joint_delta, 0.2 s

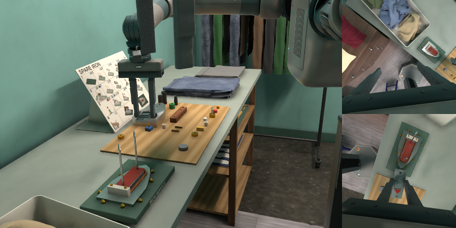R joints 93 12 -100 95 -88 81 -5, 573 27 199, -1 -1 -100, 100 -5 -1, 39. L joints 134 75 -104 110 -69 112 -112, 444 480 470, 0 0 -100, 50 -86 0, 128. Torso joints 782. Base. Camera 376 1002 565, 11 -93 -35, -99 -10 -4

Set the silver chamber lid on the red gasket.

R496392511369515507567490 L501500500500501500500500 B500500500
